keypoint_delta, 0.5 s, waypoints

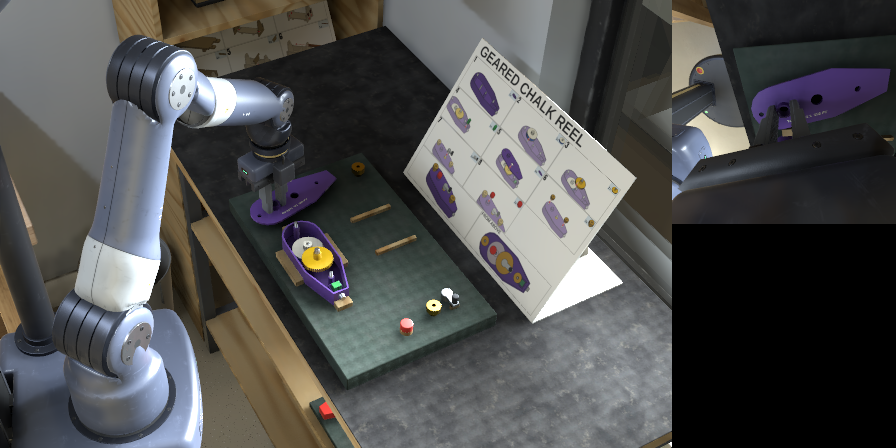R -115 1210 1274, 0 100 1, 76 0 65, 19. Base. Camera 1273, 0 71 71, 100 0 0

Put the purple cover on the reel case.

R517465473499499523502499476
